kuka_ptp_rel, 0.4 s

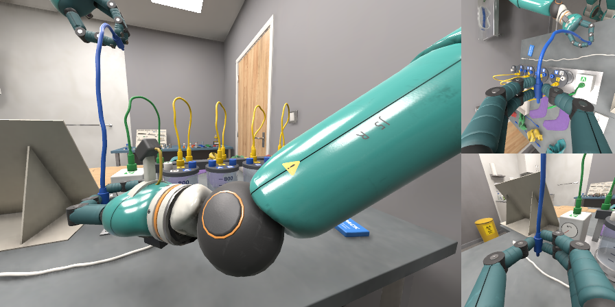R joints 100 18 -107 101 -45 -38 -130, 379 270 136, 25 96 -11, 97 -25 -2, 7, tips 0 -12 144, 12 11 146, -12 12 146. L joints 119 81 -85 50 145 -101 -50, 508 365 449, 17 -68 -71, -43 60 -68, 8, tips 0 14 144, 12 -11 146, -12 -12 146. Torso joints 478. Base. Camera 198 22 241, 96 24 -14, 24 -97 0

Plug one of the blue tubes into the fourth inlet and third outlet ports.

R: PTP_REL {A1 0.32, A2 2.91, A3 0.18, A4 1.26, A5 0.46, A6 -0.69, A7 -0.07}
R: GRIP(0.0)
L: PTP_REL {A1 1.51, A2 -0.13, A3 0.79, A4 4.25, A5 -6.00, A6 1.82, A7 -6.42}
L: GRIP(0.2)
